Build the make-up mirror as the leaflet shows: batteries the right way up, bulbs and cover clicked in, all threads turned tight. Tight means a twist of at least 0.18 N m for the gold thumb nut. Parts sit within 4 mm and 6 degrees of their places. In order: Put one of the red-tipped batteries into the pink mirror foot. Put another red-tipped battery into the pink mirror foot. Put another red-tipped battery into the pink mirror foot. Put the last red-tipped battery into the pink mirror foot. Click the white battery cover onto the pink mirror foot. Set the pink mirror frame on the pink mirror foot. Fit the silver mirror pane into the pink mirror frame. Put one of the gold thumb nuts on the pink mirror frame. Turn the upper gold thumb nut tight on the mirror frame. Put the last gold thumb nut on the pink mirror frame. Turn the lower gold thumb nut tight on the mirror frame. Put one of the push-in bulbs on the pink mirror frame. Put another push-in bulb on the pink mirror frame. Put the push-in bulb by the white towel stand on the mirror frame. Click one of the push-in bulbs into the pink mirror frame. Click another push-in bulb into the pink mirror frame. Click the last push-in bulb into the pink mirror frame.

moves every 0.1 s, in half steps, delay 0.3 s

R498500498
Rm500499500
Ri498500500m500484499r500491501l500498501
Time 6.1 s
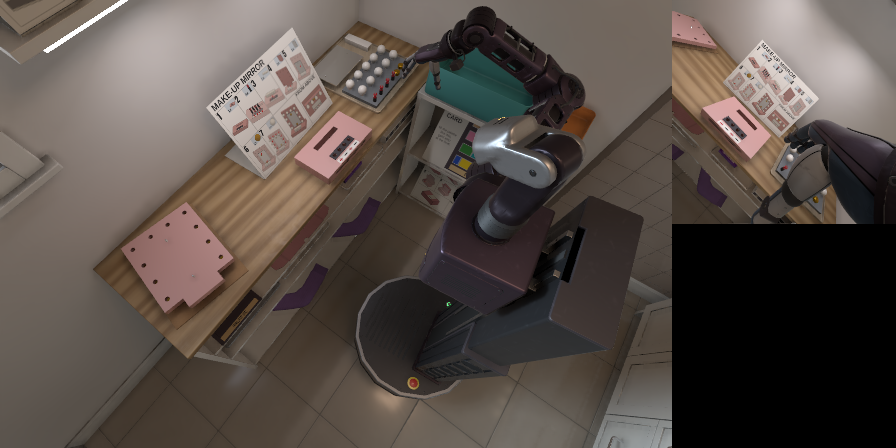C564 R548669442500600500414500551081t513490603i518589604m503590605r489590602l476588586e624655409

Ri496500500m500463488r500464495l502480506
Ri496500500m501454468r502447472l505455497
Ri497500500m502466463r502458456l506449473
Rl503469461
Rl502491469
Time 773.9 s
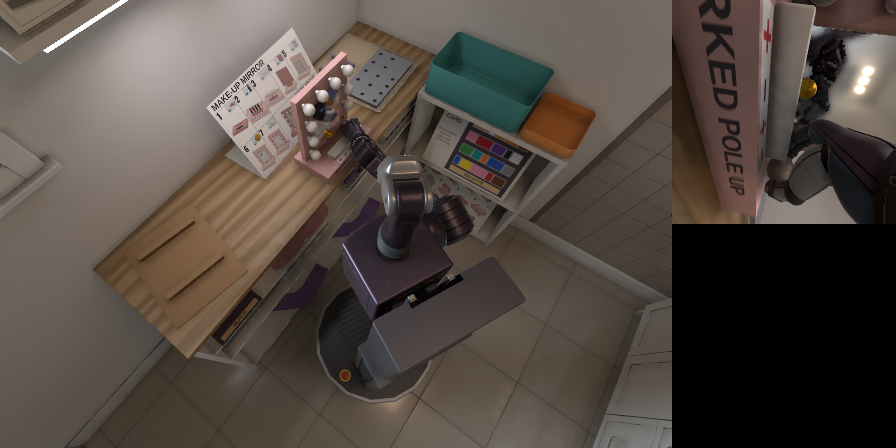C564 R506736460536553576418480553027t513518604i520557606m506559605r492534552l483533547e559739376

R498488498r500500498l500500498
R500486498
R502484498
R504482494r500501498l500501499
R505482492
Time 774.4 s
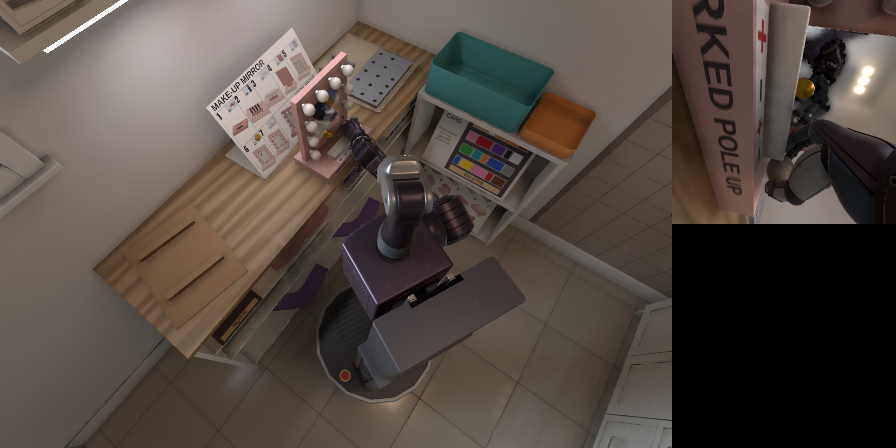C564 R506735460536554576418480553027t513518604i520557605m506558605r492534550l482533545e559738377

R502488494
hold
hold
hold
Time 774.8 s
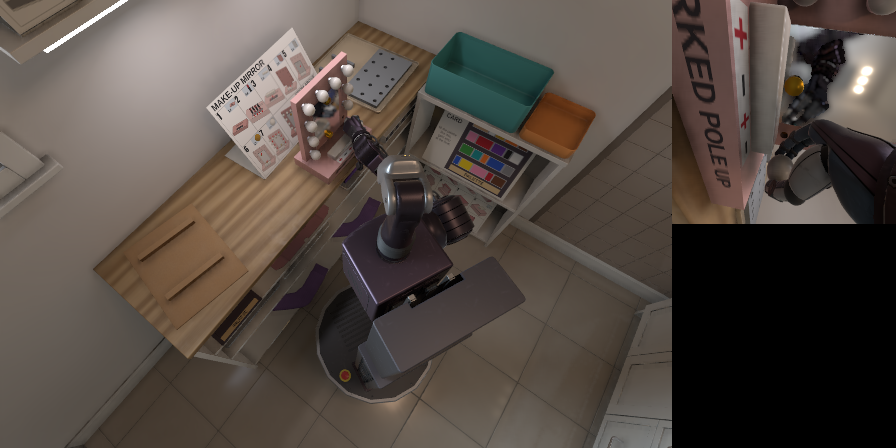C564 R507732459536553576417480553027t513518604i520557605m506558605r492534548l482534544e560738377

R502498498504488502500r500501499l500501499
R504498498505476506500
R506498497507468509500
R506498497509464509500
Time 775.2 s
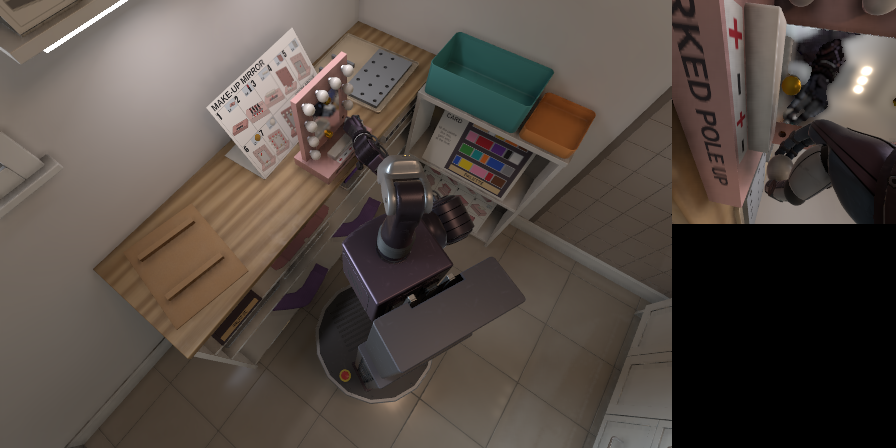C564 R507731459533553578416479550027t513518605i520557605m506558605r492535548l482534544e562737377

R506498497509464509500
R504498498507464509500
R504498498507464509500
R506498500507464511500
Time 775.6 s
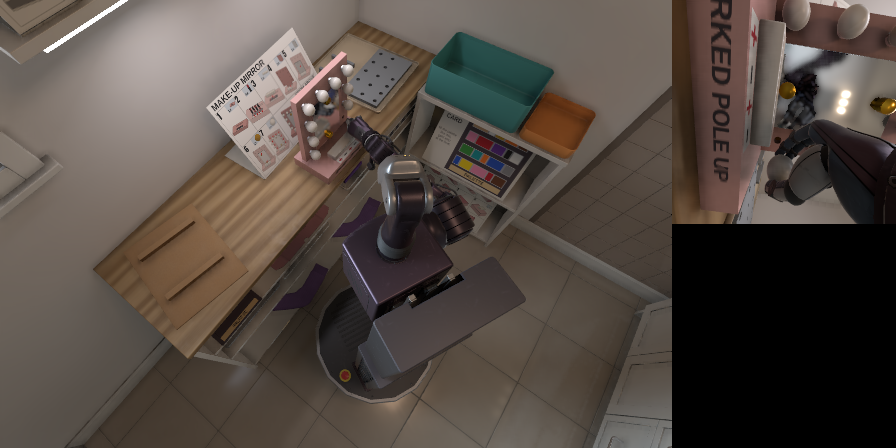C564 R508731459510549587408471527027t513518605i520557605m506558605r492535547l482535543e576733377

R504500500507464511500
R504500500509464509500
R502502502509464509500
R502502504507464509500
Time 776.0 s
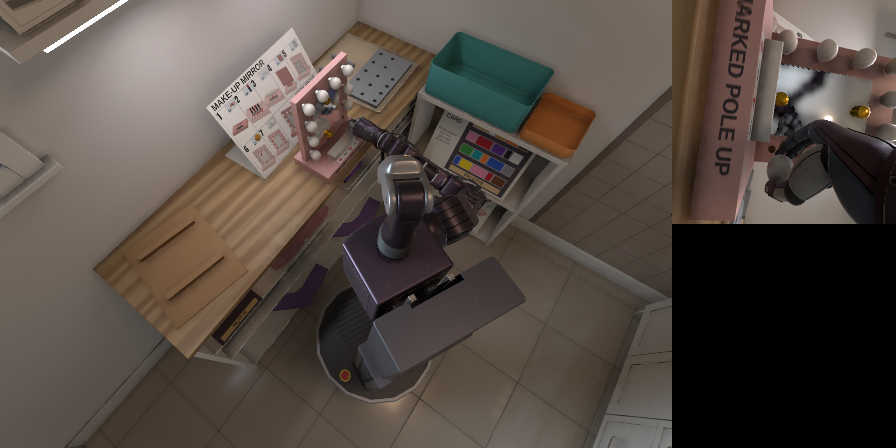C564 R508731459483544588407464500027t513518605i520557605m506558605r492535547l482535543e589724381

R502504506507464509500
R503506506507464511500
R502506506507464509500
R500506504509464509500
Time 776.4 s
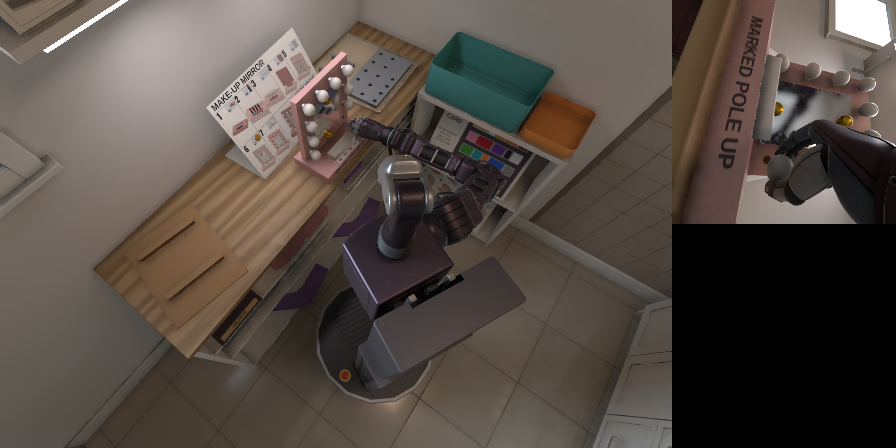C564 R507731460458537583413459474027t513518605i520557605m506558605r492535547l482535543e596708389

R498506504509464509500
R498506506507464509500
R491504507505470506500
R485504511506476504500
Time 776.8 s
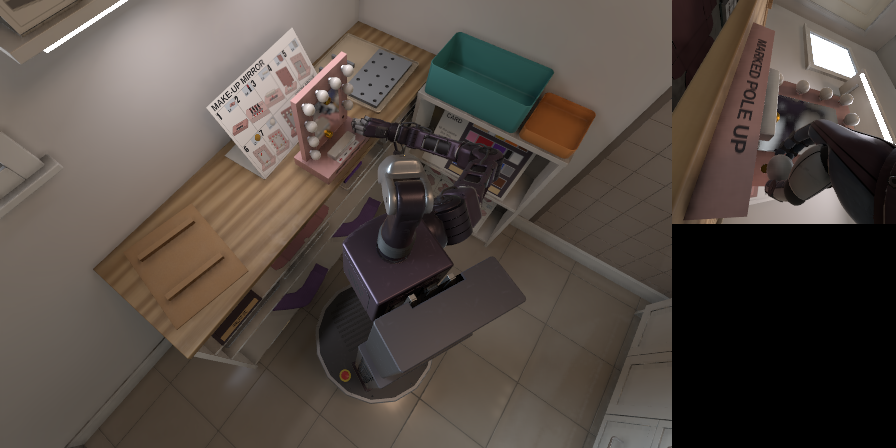C564 R507733461433527569428455447027t513518605i520557605m506558605r492535547l482535543e592702396

R481502512
R479500512
R486500505500500500500
hold
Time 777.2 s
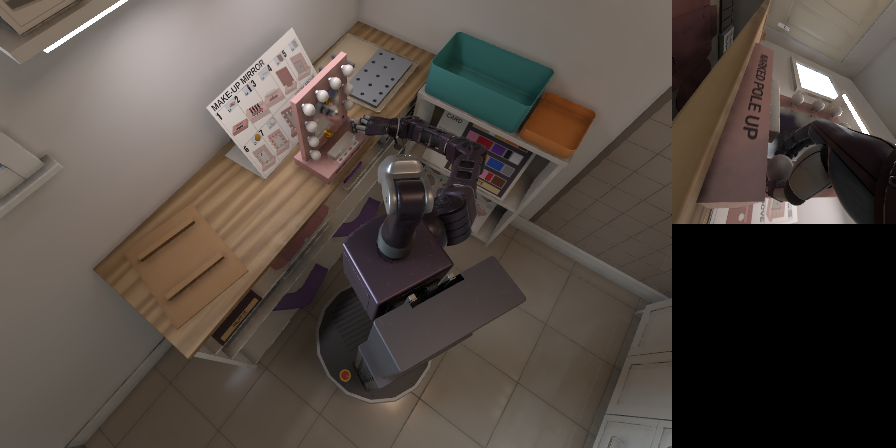C564 R505733463423523560437455437027t513518605i520557605m506558605r492535547l482535543e582704401

R498498498
hold
R498498500
R494498502
R488498505
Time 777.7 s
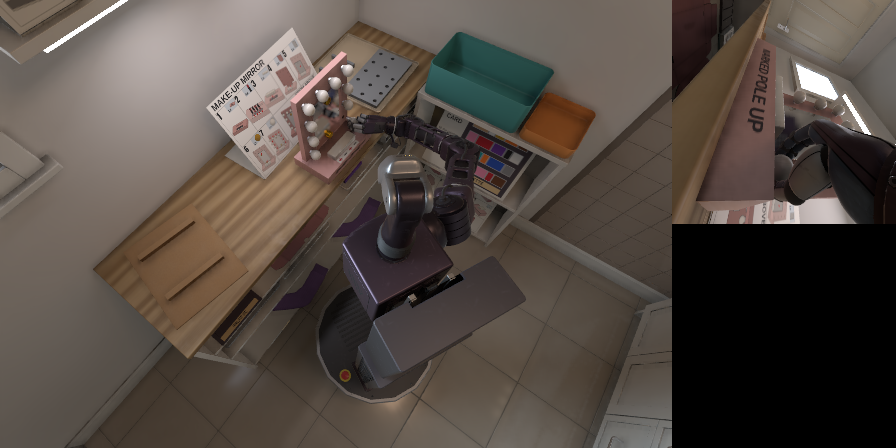C564 R503733464423523560437455437027t513518605i520557605m506558605r492535547l482535543e579704402

R488498505
R488498505
hold
hold
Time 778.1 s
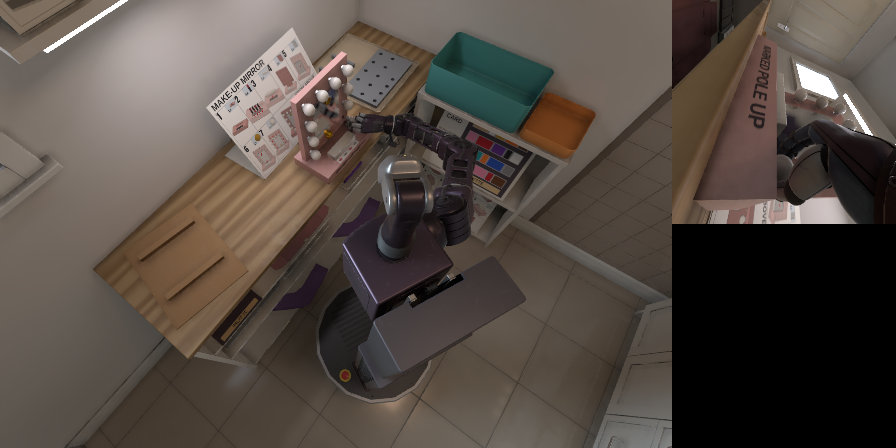C564 R501733465423523560437455437027t513518605i520557605m506558605r492535547l482535543e577704402

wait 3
R498498498
R496498498
R494498500
R492498499
R494498500
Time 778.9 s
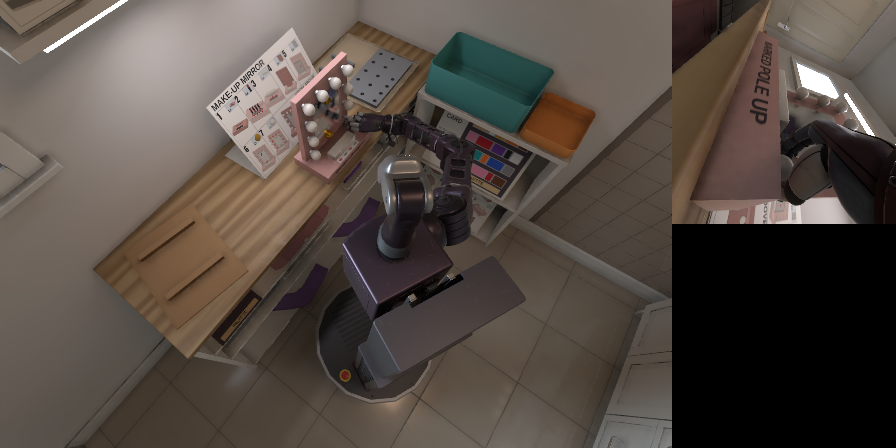C564 R500733466423523560437455437027t513518605i520557605m506558605r492535547l482535543e576704403

hold
hold
hold
R496498500
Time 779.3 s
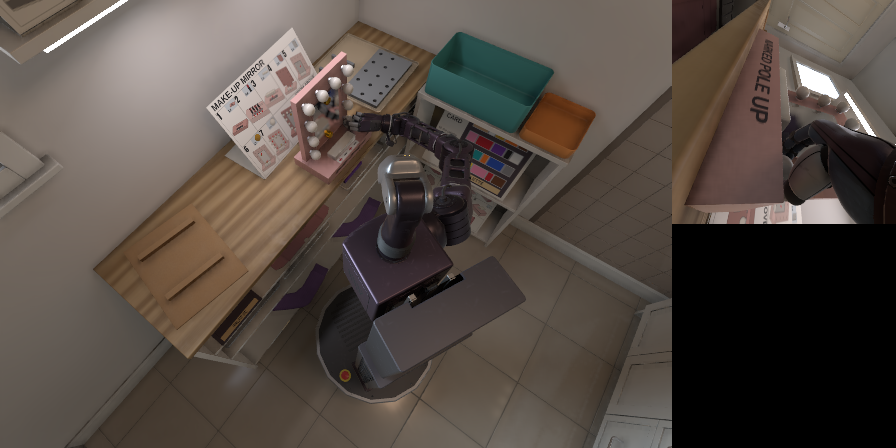C564 R499733466423523560437455437027t513518605i520557605m506558605r492535547l482535543e575705403

R494498502t501511498i500494499m499495499
R494498502t500504500i500498500m500498500
R496498502t500499500i500501500m500501500
Rt500497500i499503500m500503500
R498498498t500495500i499505500m500505500
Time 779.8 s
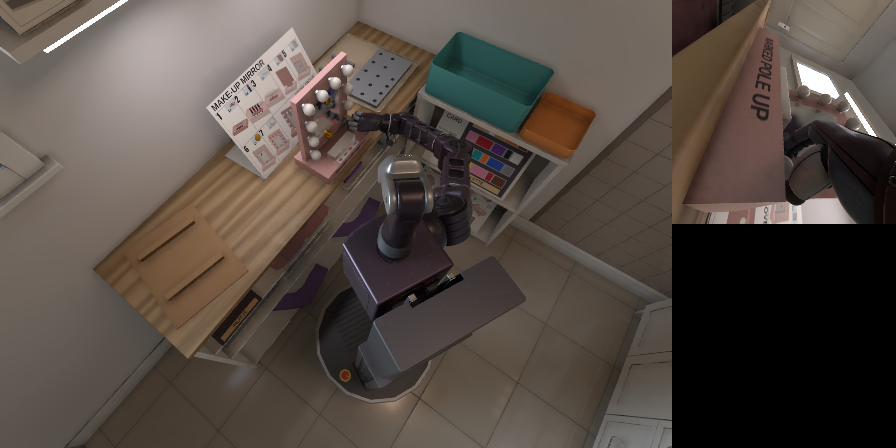C564 R498733467423523560437455437028t513517605i521558606m505559605r492535547l482535543e574705403

Rt500493500i500509500m500507500r500499503l500500502
Rt500496500l500499503
Rt500499500i500504500r500499506l500498505
Rl500499503
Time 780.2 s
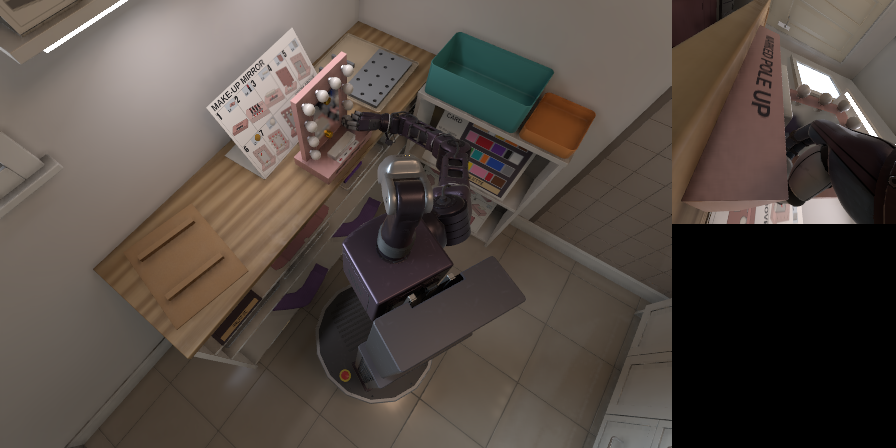C564 R498733467423523560437455437036t513513605i520562606m505563606r492535547l482535543e574705404

Rl500500502
Rr500500502l501500502
R502498496l501500502
R515494485
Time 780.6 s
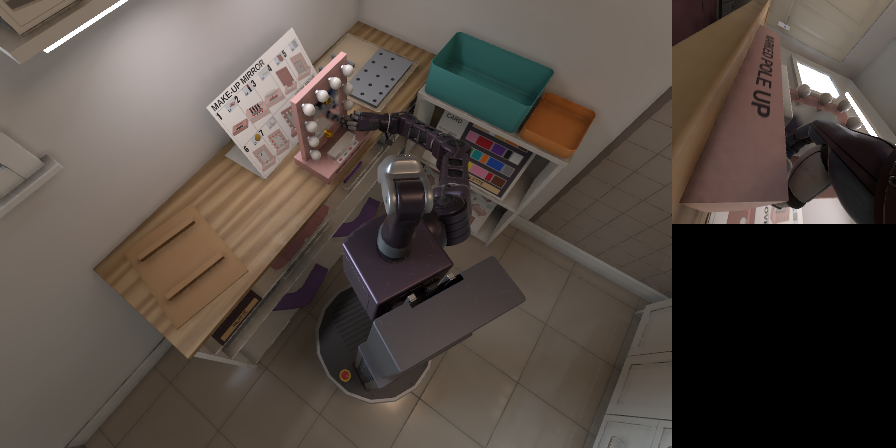C564 R498733467423523560437455437044t513511605i520567606m506567605r492534554l482533548e574705404

R528490474
R541486465502498502500
R549486460t500495500i500505500m500506500
R556490454500500500500t500486500i500514500m500515500
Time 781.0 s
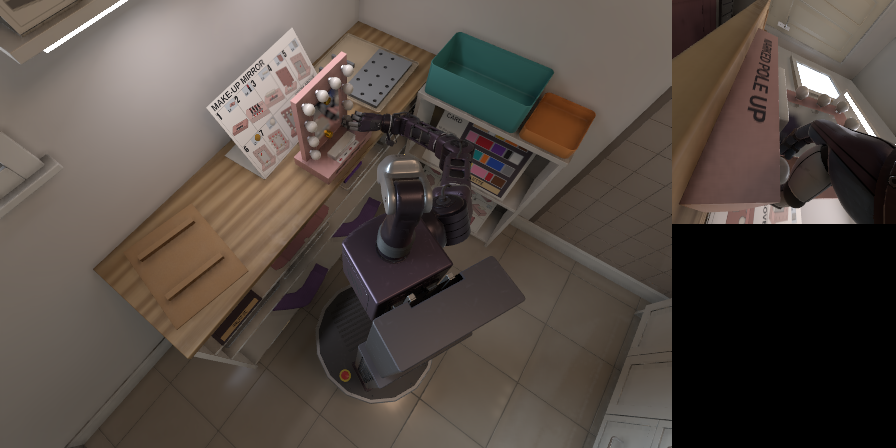C564 R501732465423523560437455437043t513511605i520567606m506567605r492534555l482533550e579704402

R558496453
R549498462i500508499
R532500473
R513500485
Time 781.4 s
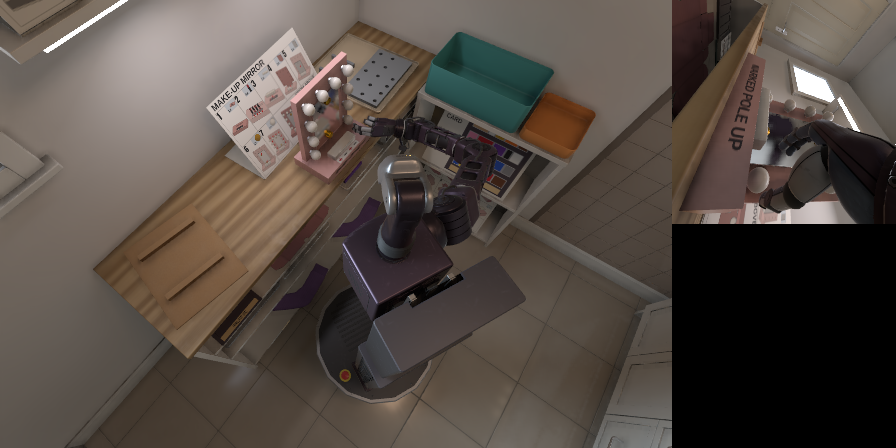C564 R513730456423523560437455437067t513500605i520579606m506579606r492534555l482533550e593701396

hold
hold
hold
B500494504
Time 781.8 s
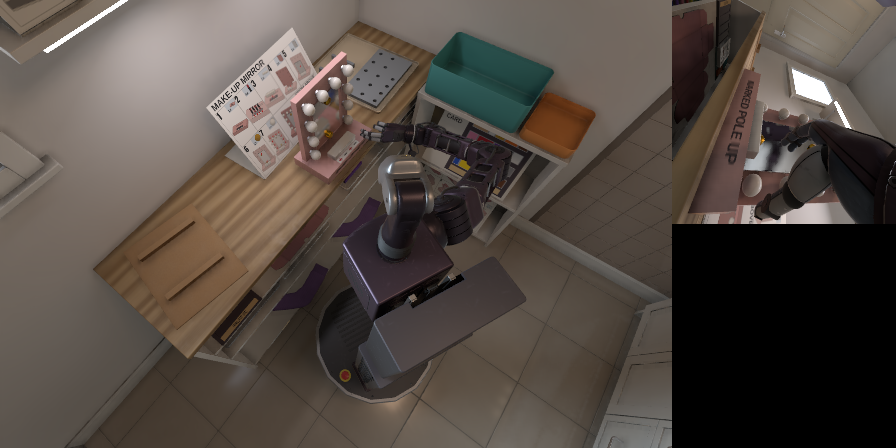C564 R517731452423523560437455436072t513497605i520581605m506582605r492534555l482533550e597699393

B500484512
B500472521
B500462529
B500454534
R500500500 B500449538
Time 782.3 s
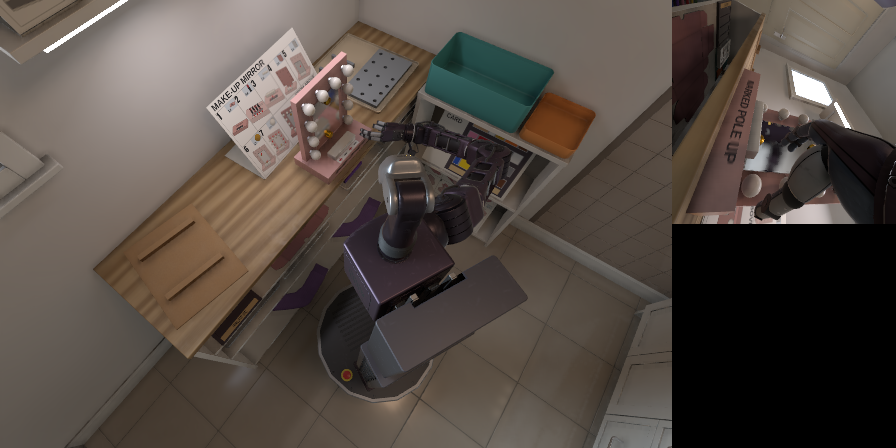C564 R517730454422523558439455435072t513497605i520581605m506582605r492534555l482533550e600699398

B500445542
B500444543
B501446541
B501451537
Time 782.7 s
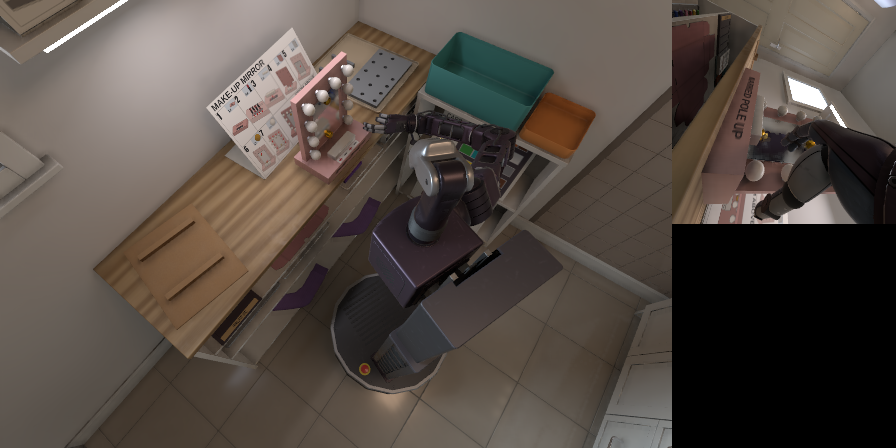C564 R520730463416523549446455429072t513497605i520581605m506582605r492534555l482533550e608699417

B500456533
B500465526
B500476518
B500487510
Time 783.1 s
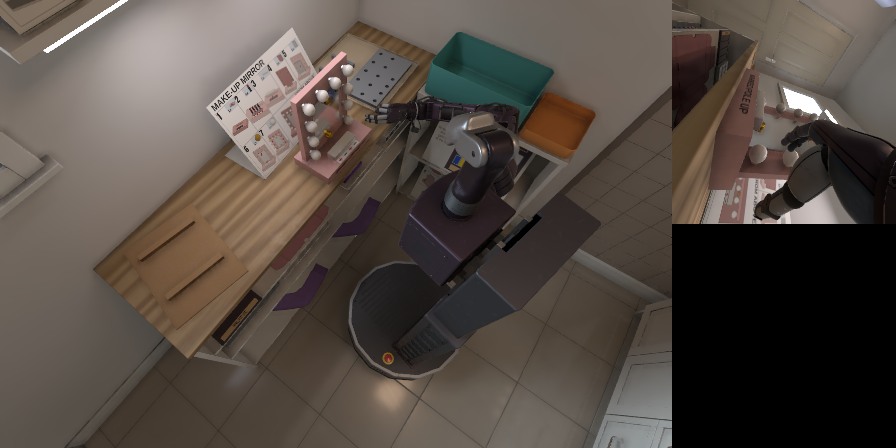C564 R520731472411523538455455423072t513497605i520581605m506582605r492534555l482533550e613699436

hold
hold
hold
hold
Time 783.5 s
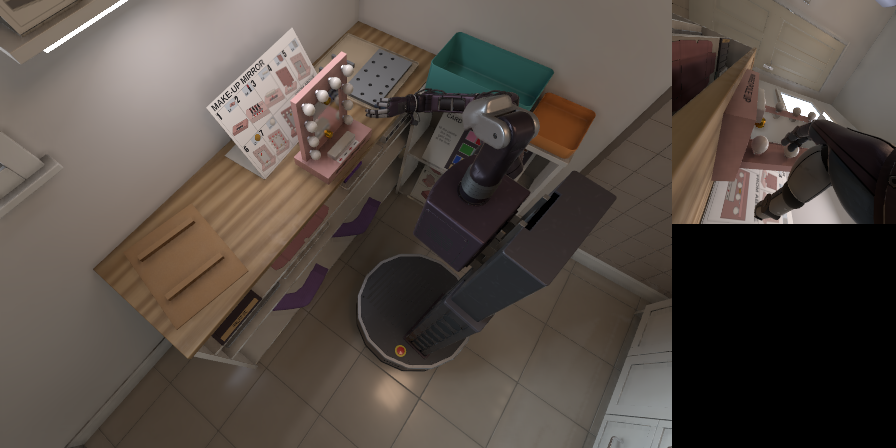C564 R520731476409523534459455421072t513497605i520581605m506582605r492534555l482533550e614699443

hold
hold
hold
R498496498486502497500
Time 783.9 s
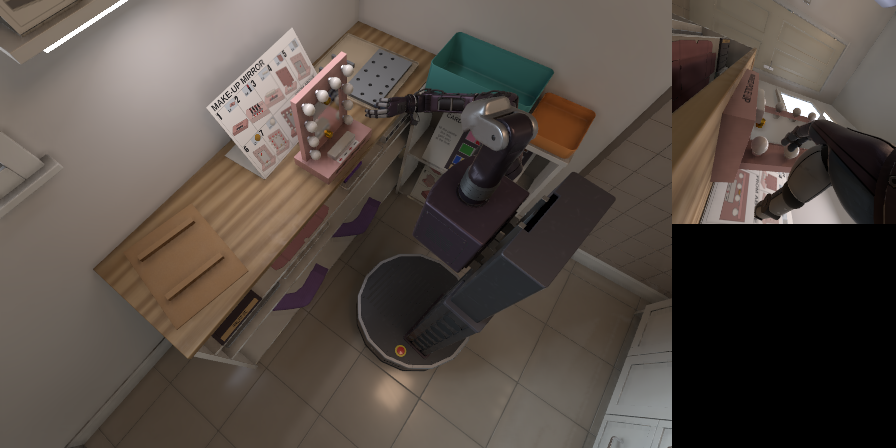C564 R520731476409523534459455421072t513497605i520581605m506582605r492534555l482533550e614699443

R500494498472504496500
R500494496464504493500
R498494496462506493500
R498494498462506493500
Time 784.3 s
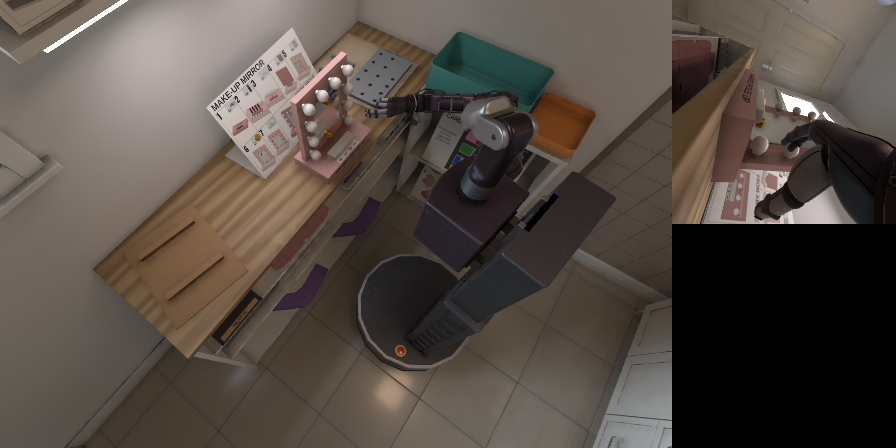C564 R520730476409526533458450424072t513497605i520581605m506582605r492534555l482533550e615699443

R500494498462506493500
R498492498462504495500
R498494498462504495500
R498494496462506493500
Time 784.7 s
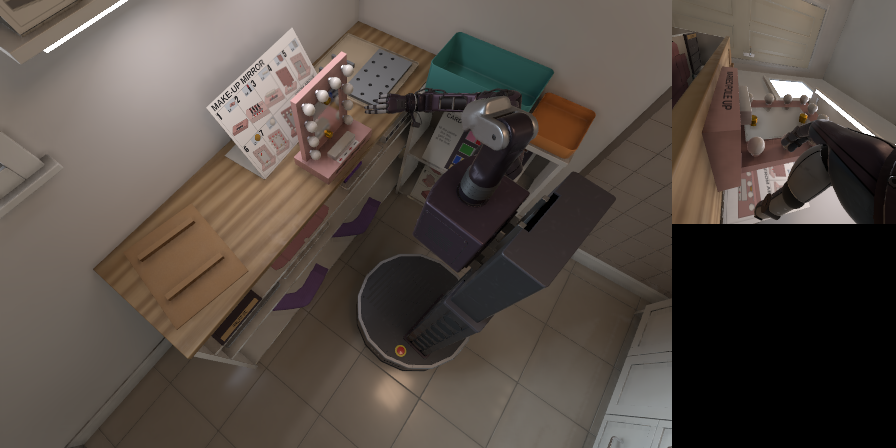C564 R520730476412539528452434443072t513497605i520581605m506582605r492534555l482533550e616697443

R498494498462506493500
R500494498462506493500
R500494498462506493500
R498494498462504493500
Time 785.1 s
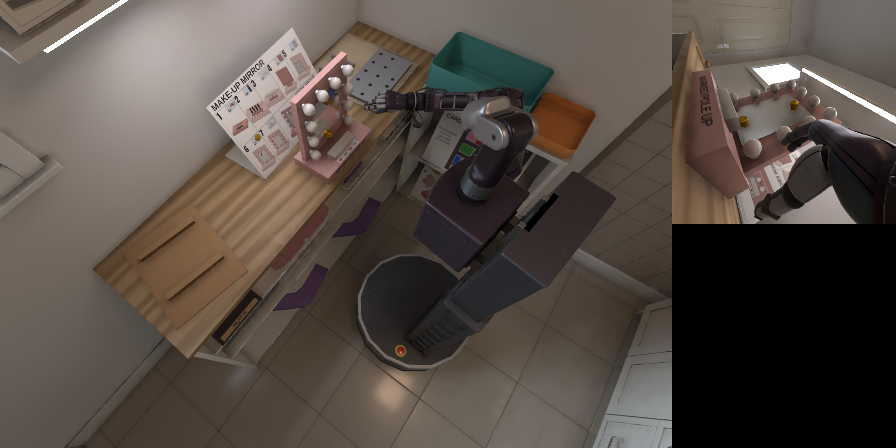C564 R520729475415550519447423465072t513497605i520581605m506582605r492534555l482533550e617695443

R498494498462504493500
R498496500462506493500
R500496500462506493500
R498494498462506493500
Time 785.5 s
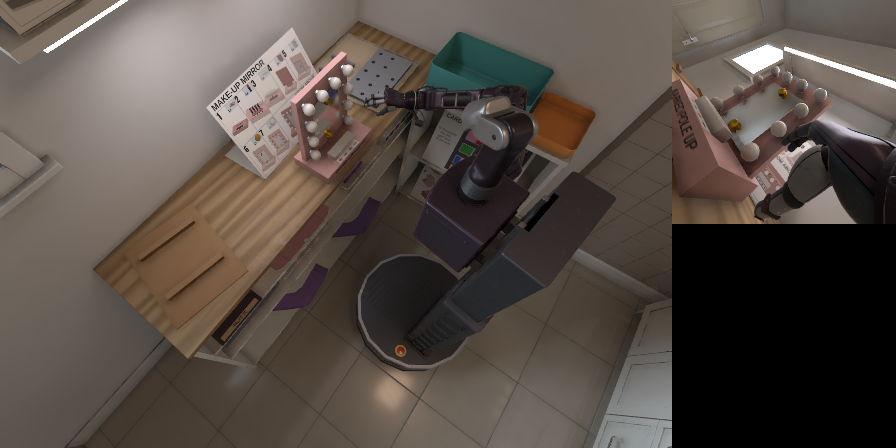C564 R520728475419558506442419490072t513497605i520581605m506582605r492534555l482533550e618693443

R498494498462506495500
R498496498462504495500
R500498498462504493500
R500496500462506493500
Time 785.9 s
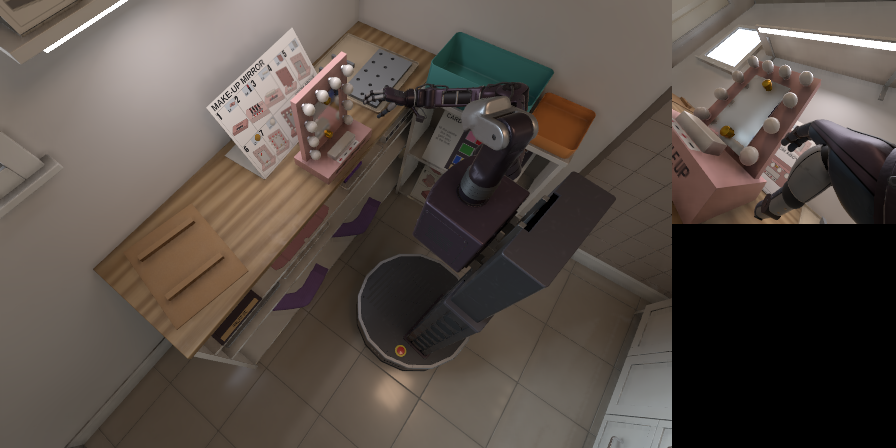C564 R520727474422562493438423515072t513497605i520581605m506582605r492534555l482533550e619691444

R498496498462506493500
R498496498462506493500
R500496498462506493500
R500496498462504493500
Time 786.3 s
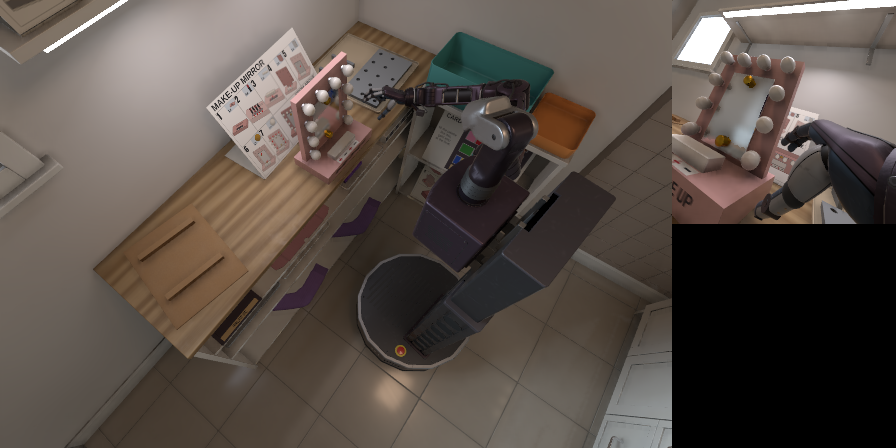C564 R520727474424561478436434538072t513497605i520581605m506582605r492534555l482533550e618689444

R498498498462504493500
R498498498462506493500
R498498498462506493500
R500496498462504493500
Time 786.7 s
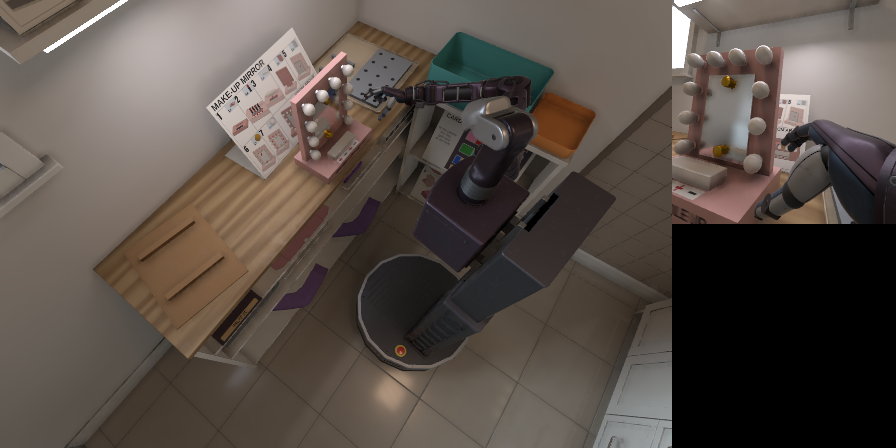C564 R520726474426557464435451557072t513497605i520581605m506582605r492534555l482533550e618686445

R496498500462504493500
R483500507464506493500
R467500515468506493500
R448502524480502496500
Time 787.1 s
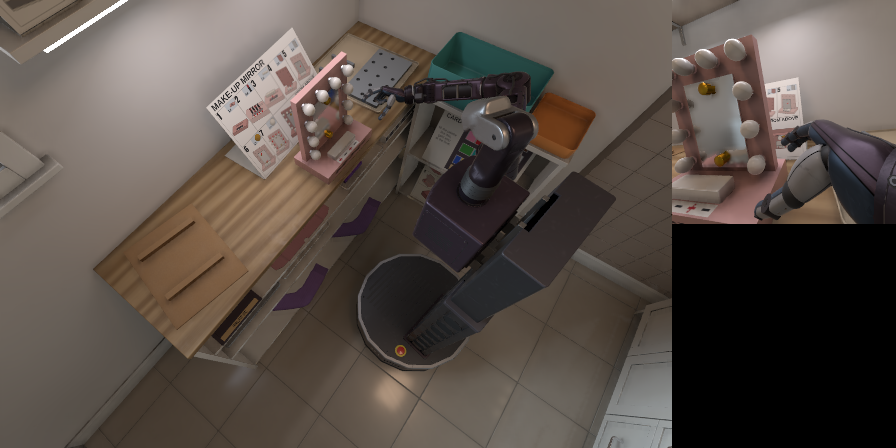C564 R520726473427547451435475572072t513497605i520581605m506582605r492534555l482533550e617683446

R437504529492500499500
R442504525
R456502518
R477500510
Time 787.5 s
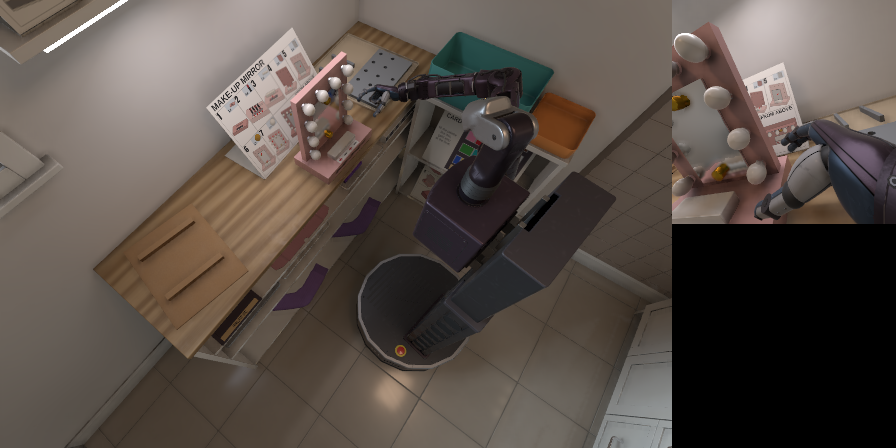C564 R512726477427541445436488576072t513497605i520581605m506582605r492534555l482533550e605684450

R492498501
hold
hold
R491506485
